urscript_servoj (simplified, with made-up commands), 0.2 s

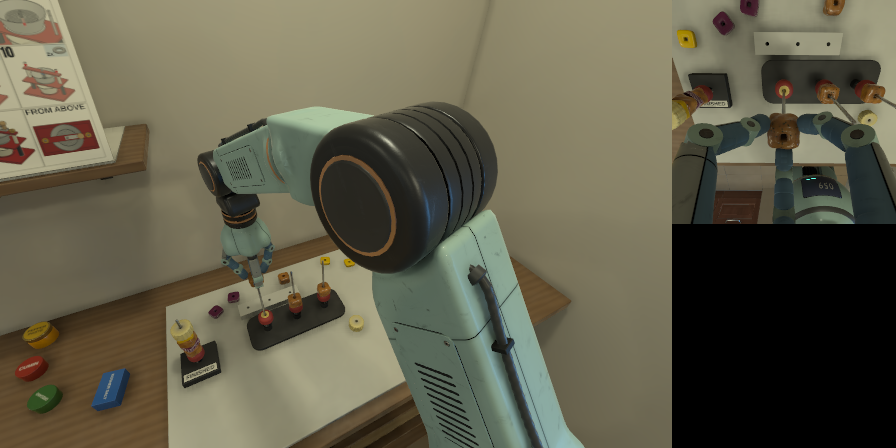R joints -16 23 87 -1 65 136, 508 145 225, 0 0 -100, -50 -87 0, 29, tips 0 -23 146, 19 11 146, -19 11 146. Torso joints 309. Base. Camera 48 172 695, 71 -35 -61, -44 -90 0
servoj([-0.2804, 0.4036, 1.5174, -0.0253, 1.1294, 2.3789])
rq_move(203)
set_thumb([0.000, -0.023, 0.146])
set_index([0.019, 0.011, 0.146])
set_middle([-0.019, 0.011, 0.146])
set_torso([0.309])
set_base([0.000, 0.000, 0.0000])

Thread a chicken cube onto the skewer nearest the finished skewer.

servoj([-0.2785, 0.4392, 1.5622, -0.0263, 1.0476, 2.3791])
rq_move(230)
set_thumb([0.000, -0.015, 0.143])
set_index([0.008, 0.005, 0.141])
set_middle([-0.008, 0.005, 0.141])
set_base([0.000, 0.000, 0.0001])
